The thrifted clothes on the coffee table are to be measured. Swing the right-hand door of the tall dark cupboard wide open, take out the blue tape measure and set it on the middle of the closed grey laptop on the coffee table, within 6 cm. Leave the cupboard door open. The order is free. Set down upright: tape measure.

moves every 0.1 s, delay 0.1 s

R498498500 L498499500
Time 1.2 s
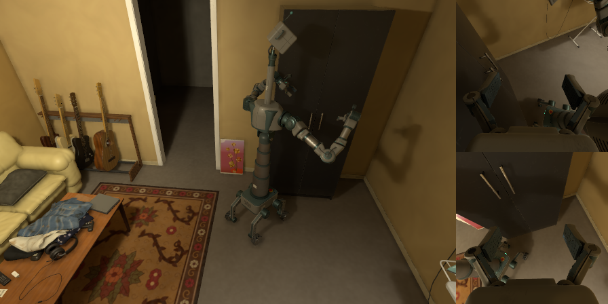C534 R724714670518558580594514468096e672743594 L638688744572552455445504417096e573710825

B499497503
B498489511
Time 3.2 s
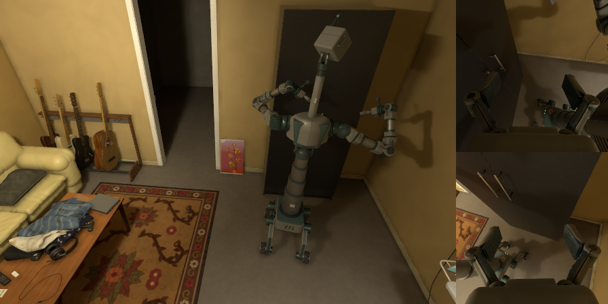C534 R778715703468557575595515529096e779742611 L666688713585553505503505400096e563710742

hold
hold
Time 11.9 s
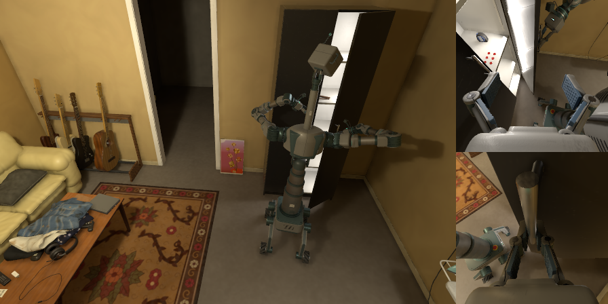C534 R736766707445559559573500569011e776713600 L664714714585552505503504400096e565735745

R534500459499497500500
R536500462
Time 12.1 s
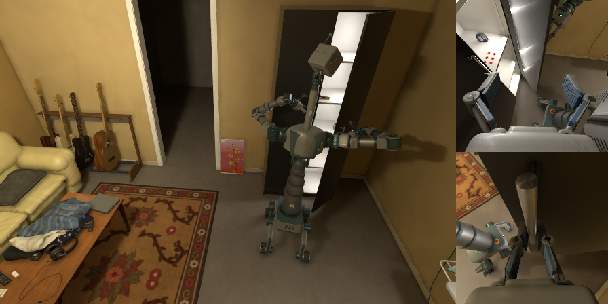C534 R744766698443558558571500570011e771713591 L665714714585552505503504400096e565735745

R539500465499501499500
R541500467499503500500
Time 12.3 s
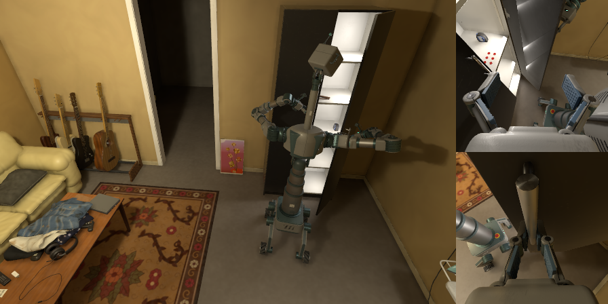C534 R753766691443558558571500571011e767713585 L665714714585552505503504400096e565735745

R543500470500503500500 L498498498
R545500473499502500500
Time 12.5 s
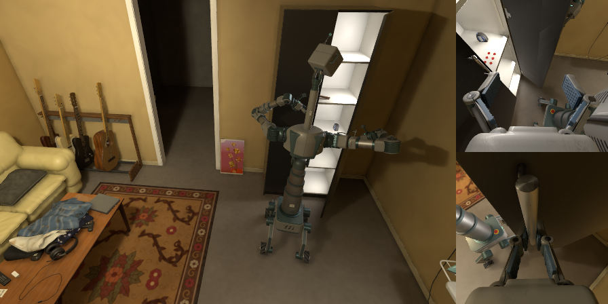C534 R763766685444558559572500569011e764713581 L664714714585552505503504400096e565735745

R547500476499503500500
R549500478
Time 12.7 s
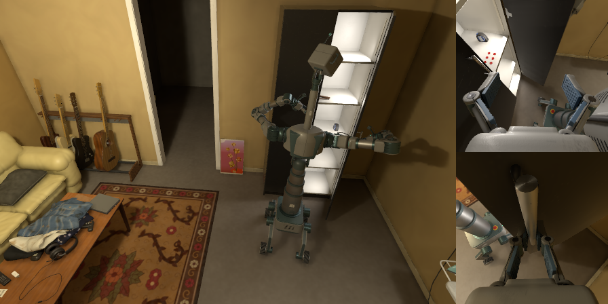C534 R773766680444558559573500568011e763714580 L664714714585552505503504400096e565735745

R551500482
R552500485499501500500
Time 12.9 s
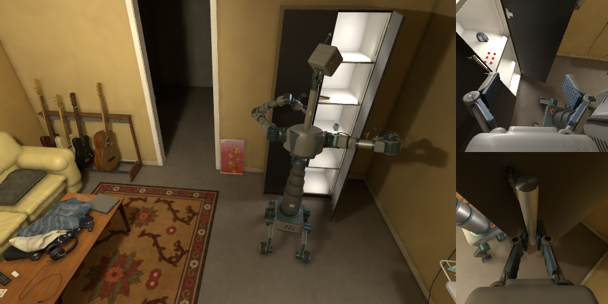C534 R784766676445558560574500567011e764716581 L664714714585552505503504400096e565735745

R553500488
R553500492
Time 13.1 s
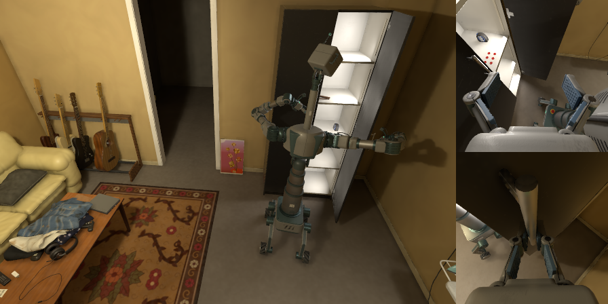C534 R795766674445558560574500567011e768718585 L664714714585552505503504400096e565735745

R551500496499502499500
R546500498
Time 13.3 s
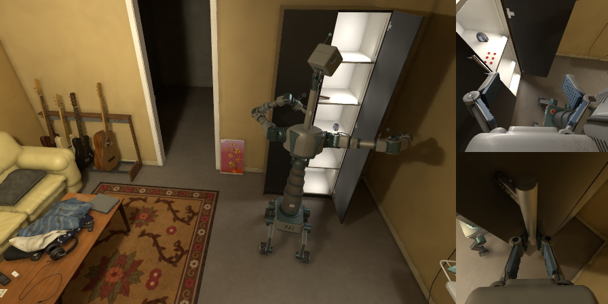C534 R806766674445558560574500568011e773721590 L664714714585552505503504400096e565735745

R533500499
R521500498
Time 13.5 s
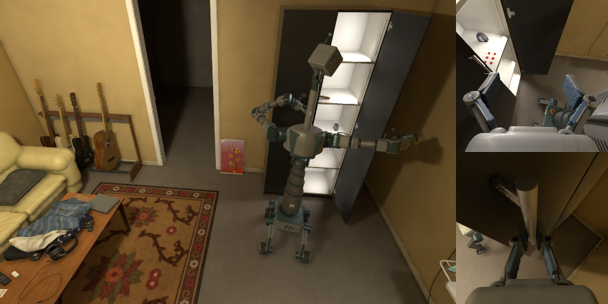C534 R816766674446558561574500567011e777724597 L664714714585552505503504400096e565735745

R509500496
hold
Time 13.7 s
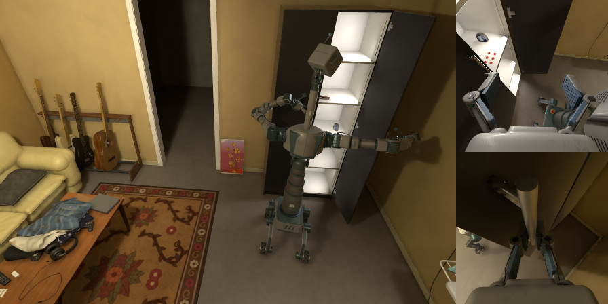C534 R819766675446558561574499567011e779726601 L664714714585552505503504400096e565735745

hold
R499500495499500500519
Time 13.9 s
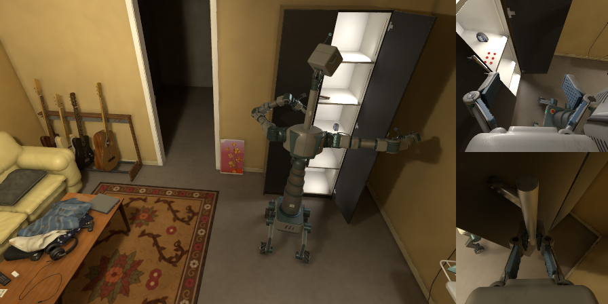C534 R819766675446558561575499567011e780726601 L664714714585552505503504400096e565735745

hold
hold
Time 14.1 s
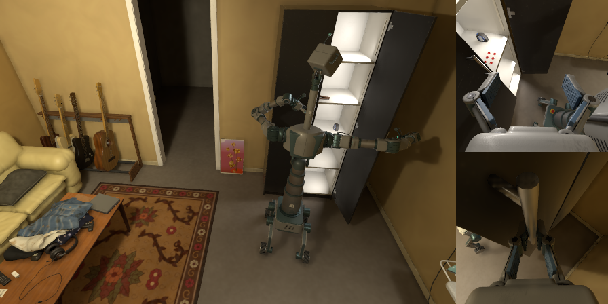C534 R819766674446559561575500567018e780726601 L664714714585552505503504400096e565735745

hold
R501499497500501500500
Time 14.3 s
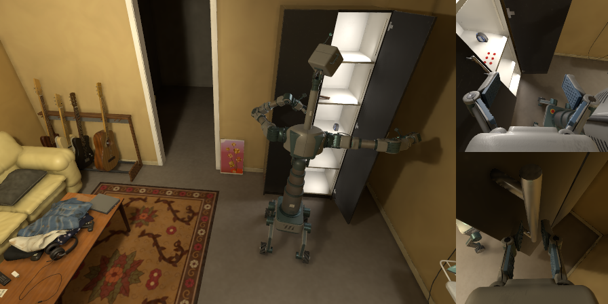C534 R820766673446559561575500566030e780726601 L665714713585552505503504400096e565735745

R510501487500502500500
R517504473501503501500
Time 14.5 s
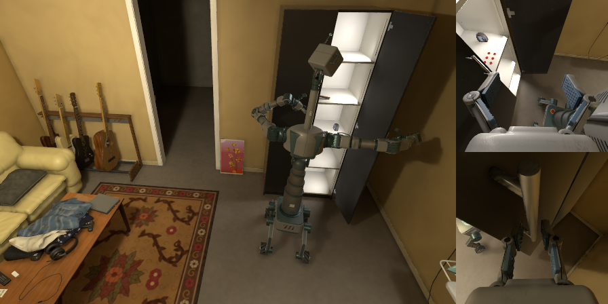C534 R821767673447559561575500566030e780726601 L665714714585552505503504400096e565735745

R514508461501505501500
R503510454501506500500
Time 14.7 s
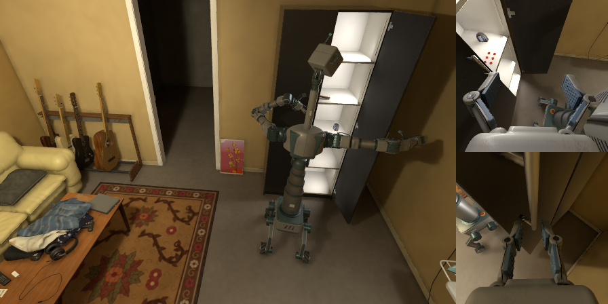C534 R825768666448558563577500564030e780727601 L664714714585552505503504400096e565735745

R487510452500505500500
R472510456500505500540
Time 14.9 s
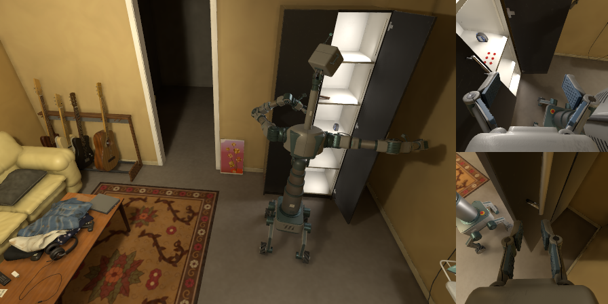C534 R825771656451557566580500560030e778725597 L665714714585552505503504400096e565735745

R460511465500505500500
R454512477500505500500
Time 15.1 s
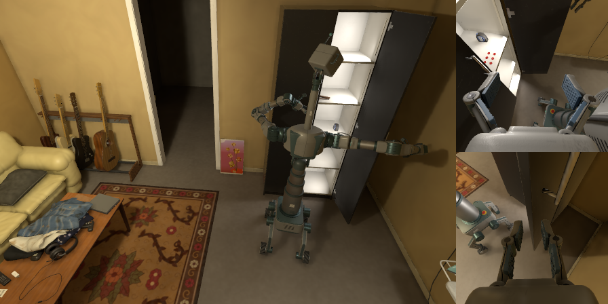C534 R818774647454557568582500557032e772722588 L665714714585552505503504400096e565735745

R449513491500504500500e467490467
R448512504500504500500e470493473
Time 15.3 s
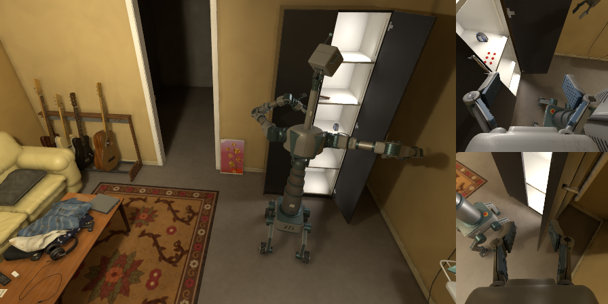C534 R808777643456557570585500553064e764719580 L664714714585552505503504400096e565735745

R449511515500504500500
R451511523500505501514
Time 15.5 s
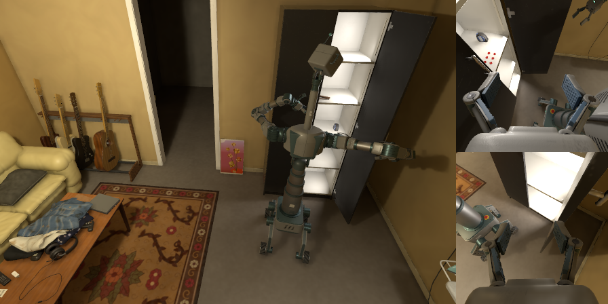C534 R797780645459557571586500550070e757717573 L664714714585552505503504400096e565735745

R458511532501506501500
R465510539501508500500
